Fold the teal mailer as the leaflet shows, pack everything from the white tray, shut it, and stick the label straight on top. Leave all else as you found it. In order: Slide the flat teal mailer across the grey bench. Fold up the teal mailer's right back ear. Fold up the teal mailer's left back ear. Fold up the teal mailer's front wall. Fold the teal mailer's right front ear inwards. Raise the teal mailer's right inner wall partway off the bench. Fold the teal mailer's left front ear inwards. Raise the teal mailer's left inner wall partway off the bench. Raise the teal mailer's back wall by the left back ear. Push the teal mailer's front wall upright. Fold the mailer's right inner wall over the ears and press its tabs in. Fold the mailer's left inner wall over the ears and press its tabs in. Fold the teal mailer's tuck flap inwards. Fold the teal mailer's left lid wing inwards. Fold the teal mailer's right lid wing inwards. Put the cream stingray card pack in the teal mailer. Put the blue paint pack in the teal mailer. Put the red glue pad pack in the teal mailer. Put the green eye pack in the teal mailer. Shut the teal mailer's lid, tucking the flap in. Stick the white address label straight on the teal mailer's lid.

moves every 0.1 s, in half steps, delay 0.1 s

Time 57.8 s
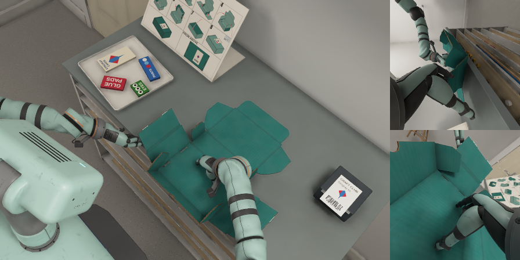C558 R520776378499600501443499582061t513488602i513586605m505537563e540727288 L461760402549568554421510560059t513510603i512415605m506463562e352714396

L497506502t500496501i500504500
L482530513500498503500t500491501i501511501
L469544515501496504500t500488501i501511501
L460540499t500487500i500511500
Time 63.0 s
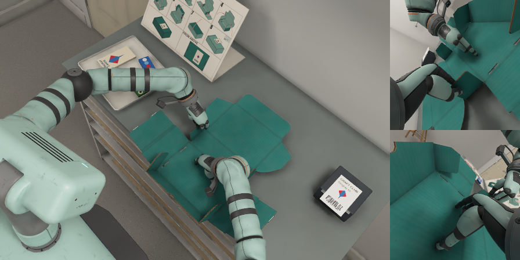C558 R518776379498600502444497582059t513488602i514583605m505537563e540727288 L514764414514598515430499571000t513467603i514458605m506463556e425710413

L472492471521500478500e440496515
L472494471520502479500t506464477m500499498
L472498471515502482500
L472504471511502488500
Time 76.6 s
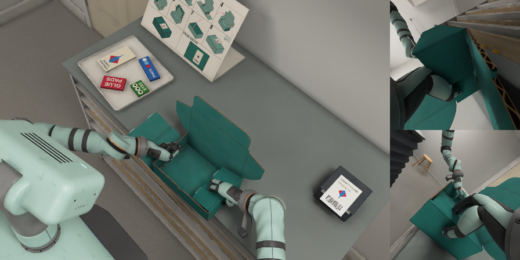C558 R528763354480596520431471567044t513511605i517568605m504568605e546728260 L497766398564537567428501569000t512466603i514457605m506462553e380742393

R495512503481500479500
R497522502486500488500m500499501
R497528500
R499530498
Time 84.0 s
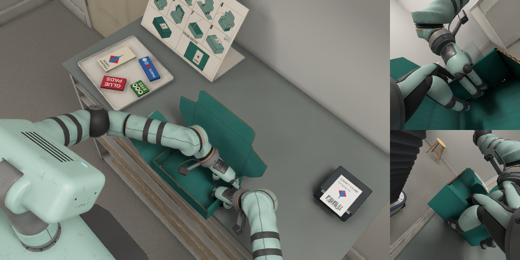C558 R530774352496600504428494570003t512533602i515548604m504549602e547726263 L536765361523597487416526548042t512498605i513424605m505463562e437729396

R497508500 L498520501m501501501
R497508500500502500500 L498522501
L498524501
L497526502
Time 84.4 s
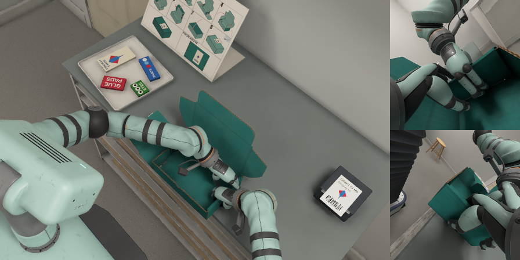C558 R530774352496600504429494570003t512533602i515548604m504549602e547726263 L536765361524596487416527548042t512498605i513424605m505463560e436730396

R497508502 L497528502
L497530502m500501503
R497508502498500501500 L497530502m500501504
L497530502
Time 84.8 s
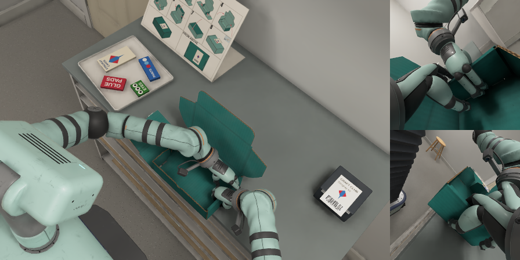C558 R530774352497600504429495570003t512533602i515548604m504549602e547726264 L536766361524596487417527548042t512498605i513424605m506462559e436730396

R497508502501502502500 Lm499501505
R495508503501502502500
Lm499502505
Lm500502506
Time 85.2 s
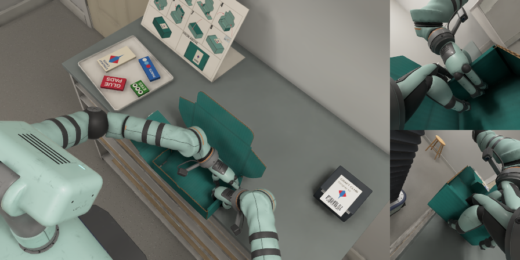C558 R530774352497600503430495571003t512532602i515548604m504549602e547726264 L536766361524596487417528548042t512498605i513424605m505462559e436730396

hold
Lm500502507
Lm500502507
L498528501m500502507
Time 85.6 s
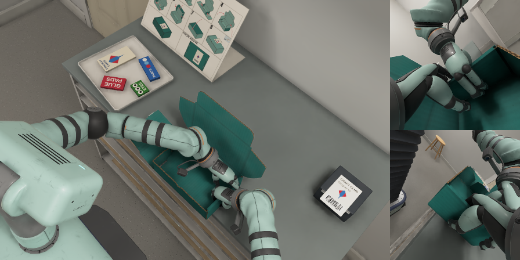C558 R529774352497600503430496571003t512532602i515548604m504549602e547726264 L536766361525596487417528548042t512498605i513424605m505463560e436730396

L498518501m500502507
L498508501
L498498501m500501505
L500484500m500500505
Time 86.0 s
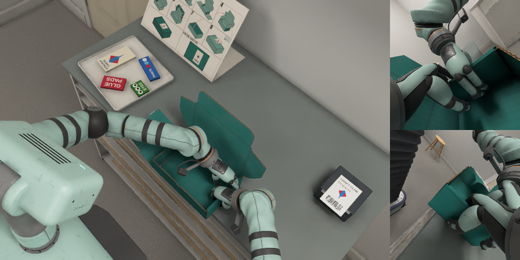C558 R529774352497600503430495571003t512533602i515548604m504549602e547726264 L536765361524596487416527548041t512498605i513424605m505466565e436730396

L500452500m500500503
Rt502521491i502481491 L497428500m500499498
L498448497m500499496
Lm500499496
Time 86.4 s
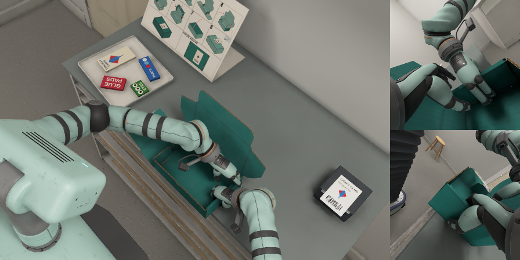C558 R529774352497600503430495571003t512533602i515548604m504549602e547726264 L536756361522597487416526548041t512498605i513424605m505466568e437725399

Rt502520491i500483491 Lm500499497
Rt502519492i500484492m500487492 Lm500498497
Rt501518493i498487494m500488492 L498504501
Rt500517493i497490495 L497530502500504500500
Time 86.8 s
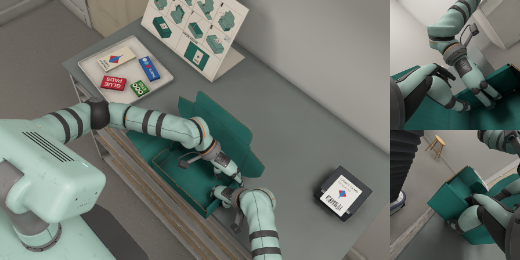C558 R529774352497600503430495571003t513533602i520548604m503549602e547726264 L536754361522597487416526548042t512498605i513424605m505464563e438724399

Ri500486494m503489493 L498554504500506500500
Rt502516494 L500550503
Rt502518492i498485493m502487491 L498534501
Rt501520491i497485493m500486490 L497518500
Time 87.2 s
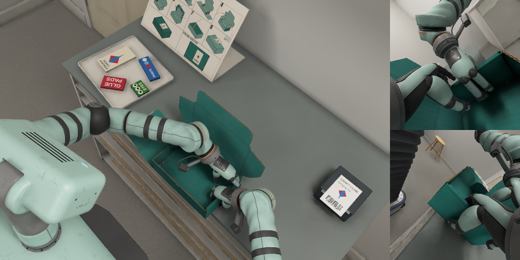C558 R529774352497600504430495571003t513533602i520549604m504550603e547726264 L536764362522597487417526550042t512498605i513424605m505463562e437728397

Rt501522490i498482492m498484490 L497512500
Rt502525488i499479489m498483489 L497514500
Ri500477488m502484490 L497516500m500501501
Rt504524489 L497520500
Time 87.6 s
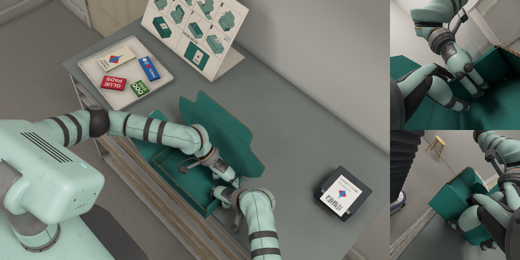C558 R529774352497600504430495571003t512534602i515549604m503549602e547726264 L536766362523596487417526550042t512498605i513424605m505462561e437729396

Rt503522490i499481491m501485491 L497522500
Rt503520491i499483492m503486492 L497524500
Rt502518493i499485494 L497526500
Rt502517494i500484493m501487492 L496528501
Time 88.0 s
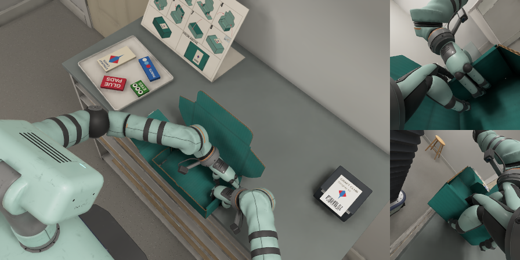C558 R529774352497600504430495571003t512533602i517549604m503549602e547726264 L536766362523596486418527550042t512498605i513424605m505462559e437729396

Rt502516494m504489494
Rt502515495i499488495 L497530500
Rt501513496i498490496 Lm500502505
Rt501512496m500490494
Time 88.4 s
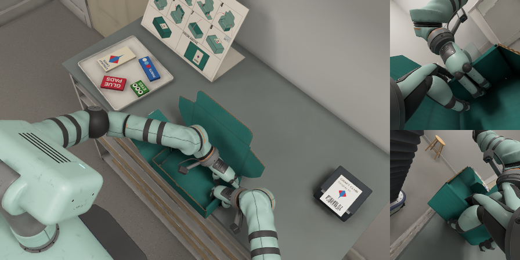C558 R529774352497600504430495571003t513533602i519549605m504549603e547726264 L536766362524596487418527550043t512498605i513424605m505462558e437730396

Rm501490495
Rt501509497i500492497m501492496 Lm499503506
Rt501506499i500494498m501494498 Lm499503507
Rt501503499i500496498m500495498
Rt501501500i500497499m500497499 L496530501m500502508
Rt501500500i500498499 Lm500502508
Ri500497499m500498500 Lm500502508
Rt501499501 Lm500502508
Ri500498499m500499500
